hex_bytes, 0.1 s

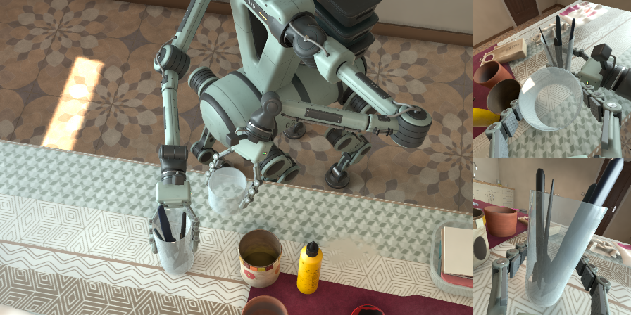R -182 1689 845, 4 18 -98, -100 0 -4, 83. L -55 1613 950, -45 69 -57, -79 0 62, 95. Camera 1781, -2 84 55, 100 2 0

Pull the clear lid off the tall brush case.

8008008008008008005D67037F88B680080080043B
